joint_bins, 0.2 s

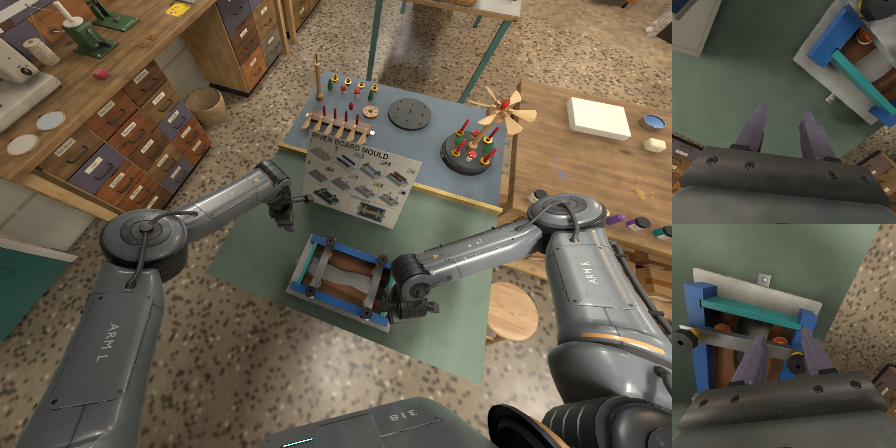R joints 69 42 -117 131 -67 -38 92, 219 -183 953, 0 0 -100, -99 11 0, 46. L joints 82 5 -121 55 -59 10 -131, 570 88 952, 0 -1 -100, -100 10 0, 46. Torso joints 597. Base. Head -12 67. Camera 217 -12 1706, 38 -8 -92, -20 -98 0

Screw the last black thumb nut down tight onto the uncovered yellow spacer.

130 170 125 132 146 130 81 124 128 128 128 128 128 128 128 125 128 128 128 128 128 128
